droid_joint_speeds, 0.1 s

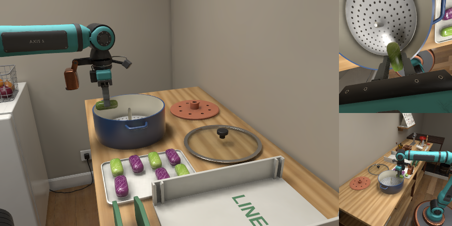R joints -1 -14 108 0 87 -162, 508 8 1014, 0 -1 -100, -29 -96 1, 31. Camera 192 -942 1381, 48 79 -39, 85 -53 -2

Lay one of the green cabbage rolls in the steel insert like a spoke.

[-0.09, 0.01, -0.02, 0.02, -0.01, 0.05, 0.73]
